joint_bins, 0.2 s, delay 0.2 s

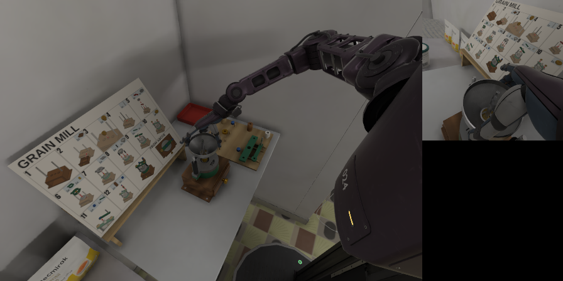R joints 31 73 -60 102 103 -24 -10, 435 -242 215, -6 44 -90, 94 33 9, 81, tips 15 -10 102, 22 116 86, 2 99 104, -11 96 100, -18 32 46. Torso joints 852. Base. Camera 262 182 742, 22 -63 -74, -96 -29 -4

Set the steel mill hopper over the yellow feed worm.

127 122 130 119 135 121 121 255 128 128 128 128 128 128 128 128 128 128 128 128 128 128 128 128 128 128 128
